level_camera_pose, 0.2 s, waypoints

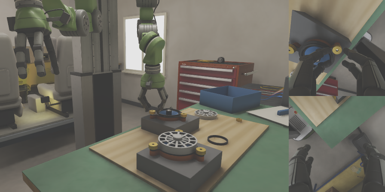R -257 67 536, 13 99 -9, 17 -11 -98, 126, tips 18 -74 147, 18 74 147, -18 74 147, -18 -74 147. L 39 248 840, 4 98 17, -97 0 25, 29, tips 19 22 147, 18 -23 147, -18 -22 146, -18 22 146. Base. Camera 351, 0 23 97, 100 -1 0
R436517384513599491517489402126t500500500i500500500m500500500r500500500 L510562460504598517403500525029t500500500i500500500m500500500r500500500 B500500500

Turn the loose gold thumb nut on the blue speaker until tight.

L508562460495598517404500474029
